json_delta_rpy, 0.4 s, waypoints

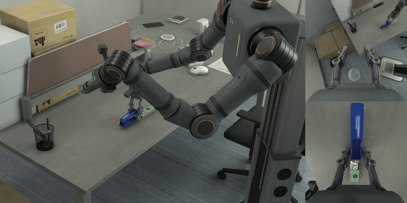R 402 -505 36, 10 10 -99, 72 -70 0, 33. L 609 83 499, 29 -67 -68, -94 -32 -9, 48. Camera 640 1387 1196, -15 -86 -49, -99 14 4

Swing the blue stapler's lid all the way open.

{"right": {"position": {"x": 54.8, "y": 106.0, "z": 100.8}, "rotation": {"roll": 0.9, "pitch": -2.3, "yaw": 14.1}, "grip": 0.00}, "left": {"position": {"x": -0.8, "y": 0.7, "z": 0.1}}}
